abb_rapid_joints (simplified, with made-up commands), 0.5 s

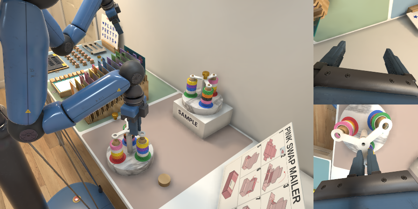R joints 12 -23 136 0 -113 49, 276 -257 1013, 0 0 -100, 87 49 0, 13. L joints 15 20 115 0 -108 -40, 574 349 1165, 44 11 -89, 36 89 29, 94. Torso joints 832. Base. Camera -50 -795 1573, 50 64 -58, 79 -61 1
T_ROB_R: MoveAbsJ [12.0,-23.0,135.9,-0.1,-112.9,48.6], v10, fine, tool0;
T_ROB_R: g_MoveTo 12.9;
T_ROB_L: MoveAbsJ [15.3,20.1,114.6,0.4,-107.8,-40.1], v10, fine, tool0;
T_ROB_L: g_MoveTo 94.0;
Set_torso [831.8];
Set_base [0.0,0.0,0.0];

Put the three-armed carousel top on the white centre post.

T_ROB_R: MoveAbsJ [11.9,-23.6,134.0,0.0,-110.4,48.7], v30, fine, tool0;
T_ROB_R: g_MoveTo 8.5;
Set_base [0.0,-0.1,0.0];
